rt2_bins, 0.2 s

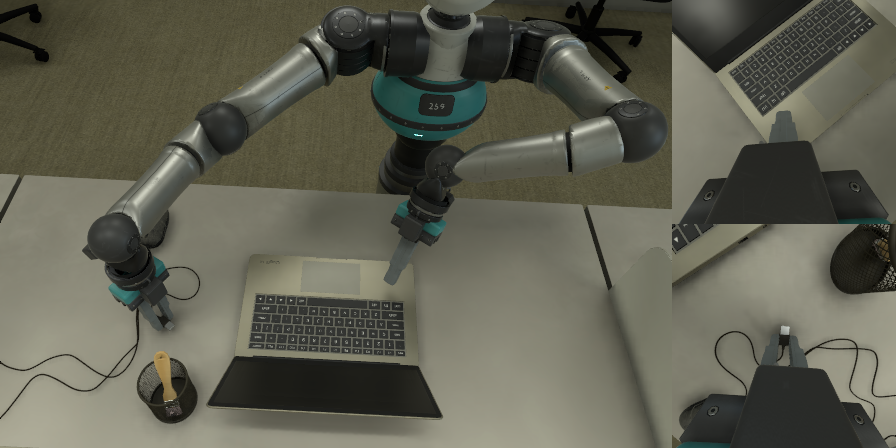R 476 -478 23, 5 8 -100, 85 -53 0, 14. L 384 -77 49, 42 -29 -86, -57 -82 0, 0. Camera 880 -196 880, -59 1 -81, -3 100 4

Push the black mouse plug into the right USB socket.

0 131 140 133 130 127 147 255 128 128 120 128 128 128 254
